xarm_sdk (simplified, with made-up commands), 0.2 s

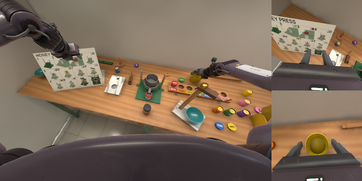R 638 -563 80, 56 -16 -81, -27 -96 0, 101. L 602 336 308, 55 12 -83, 21 -98 0, 39. Base. Camera 126 -4 656, 54 -2 -84, -4 -100 0
right.set_servo_cartesian([638.3, -562.8, 79.7, -180.0, -35.8, -15.8])
right.set_gripper_position(784)
left.set_servo_cartesian([602.5, 336.4, 308.4, -179.8, -34.2, 11.8])
left.set_gripper_position(301)
base.move(0.0, 0.0, 0.0)

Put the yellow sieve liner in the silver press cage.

right.set_servo_cartesian([637.9, -562.5, 79.3, -180.0, -35.8, -15.8])
right.set_gripper_position(745)
left.set_servo_cartesian([602.9, 336.3, 308.1, -179.8, -34.2, 11.8])
base.move(0.0, -0.2, 0.0)
